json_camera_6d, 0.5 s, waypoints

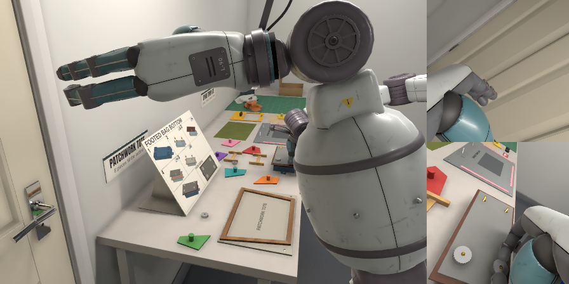R 354 88 1387, -2 93 37, 43 -33 84, 8, tips 23 37 133, 27 75 135, 9 56 79. L -119 -106 409, -73 -15 67, 65 -45 61, 119, tips 21 14 152, 30 -130 154, 6 -130 154. Base. Camera 636, -1 -93 -36
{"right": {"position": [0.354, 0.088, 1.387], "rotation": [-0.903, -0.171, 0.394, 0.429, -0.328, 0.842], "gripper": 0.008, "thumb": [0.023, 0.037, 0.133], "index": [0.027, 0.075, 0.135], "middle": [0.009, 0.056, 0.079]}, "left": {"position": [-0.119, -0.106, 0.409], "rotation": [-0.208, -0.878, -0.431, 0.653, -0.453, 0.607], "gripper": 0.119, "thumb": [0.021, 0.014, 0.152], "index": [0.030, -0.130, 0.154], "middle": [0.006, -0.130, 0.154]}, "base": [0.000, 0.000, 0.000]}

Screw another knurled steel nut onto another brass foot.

{"right": {"position": [0.354, 0.090, 1.384], "rotation": [-0.446, -0.326, 0.833, 0.895, -0.173, 0.411], "gripper": 0.000, "thumb": [0.025, 0.044, 0.131], "index": [0.028, 0.068, 0.133], "middle": [0.009, 0.056, 0.079]}, "left": {"position": [-0.119, -0.106, 0.409], "rotation": [-0.207, -0.879, -0.429, 0.662, -0.449, 0.601], "gripper": 0.119, "thumb": [0.021, 0.013, 0.152], "index": [0.030, -0.130, 0.154], "middle": [0.006, -0.130, 0.154]}, "base": [0.000, 0.000, 0.000]}
